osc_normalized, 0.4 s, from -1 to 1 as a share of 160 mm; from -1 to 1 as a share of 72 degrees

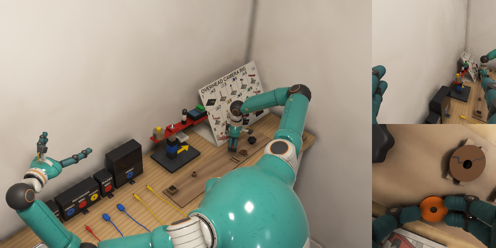R 404 -461 7, -1 0 -100, -50 86 0, 27, tips 0 -24 129, 12 20 130, -12 20 130. L 467 344 468, 50 -87 -7, -87 -49 -11, 126, tips 0 75 145, 12 -74 147, -12 -74 147. Base. Camera -445 738 1297, 55 -56 -62, -70 -71 2

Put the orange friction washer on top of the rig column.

[0.031, 0.051, 0.194, 0.001, -0.003, 0.031, 0.81, 0.000, 0.000, 0.000, 0.000, -0.007, -0.001, 0.000, -0.016, -0.008, 0.000, 0.000, 0.000, 0.000, 0.000, 0.000, -1.00, 0.000, 0.000, 0.000, 0.000, 0.000, 0.000, 0.000, 0.000, 0.000, 0.000, 0.000, 0.000]
